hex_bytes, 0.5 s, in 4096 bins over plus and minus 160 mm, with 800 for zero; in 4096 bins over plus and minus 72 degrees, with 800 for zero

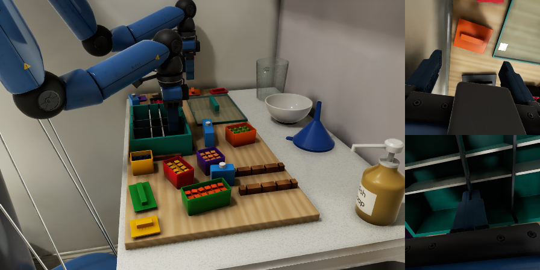R -89 383 818, 0 100 0, -18 0 98, 2. L -61 338 1193, 0 100 0, 18 0 -98, 94. Base. Camera 445, -1 45 89, 100 2 0

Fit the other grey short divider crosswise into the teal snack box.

7FF800812800806800DAF800800800800800800000800800800
